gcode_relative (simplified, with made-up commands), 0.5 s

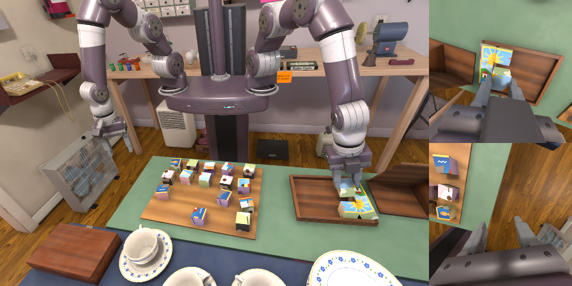R 369 -302 902, 0 0 -100, 46 -89 0, 60. L 402 442 866, -1 21 -98, 5 -98 -21, 38. Base. Camera 894 202 1357, -78 -22 -59, -20 98 -9

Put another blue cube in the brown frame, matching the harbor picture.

T2 G91 G1 X-1.2 Y2.5 Z-4.0 A0.5 B0.2 C0.8 S0.0
